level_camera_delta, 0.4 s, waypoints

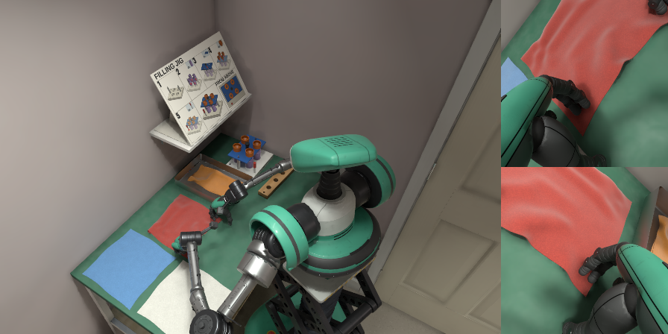R -104 1251 954, 13 99 -11, -84 17 52, 61, tips 15 8 125, 24 85 125, 6 83 125, -10 40 66, -21 39 59. L -215 1251 787, 13 99 -10, 61 -16 -78, 61, tips 15 -9 124, 24 -85 125, 6 -85 126, -10 -40 66, -22 -39 60. Base. Camera 1273, 1 70 71, 100 -1 0

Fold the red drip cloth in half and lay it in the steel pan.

R530501489498502497499t500500500i500500500m500500499l499500500 L530501484497500498499t500500500i500501500m500503500r500500499l500500500 B500500500
